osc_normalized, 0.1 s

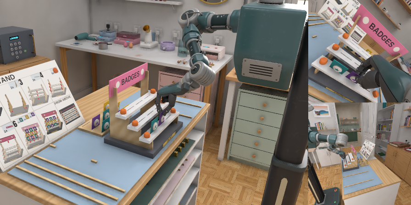R 369 1 132, 15 0 -99, 99 2 15, 0, tips 15 42 124, 24 54 125, 6 54 125, -10 43 56, -22 42 51. Base. Camera -57 938 624, 41 -82 -40, -89 -46 4

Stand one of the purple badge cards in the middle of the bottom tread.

[0.001, -0.005, -0.006, 0.010, 0.009, -0.001, 1.00, 0.000, 0.000, 0.000, 0.000, 0.000, 0.000, 0.000, 0.000, 0.000, 0.000, 0.000, 0.000, 0.000, 0.000, 0.000, 0.000, 0.000, 0.000]
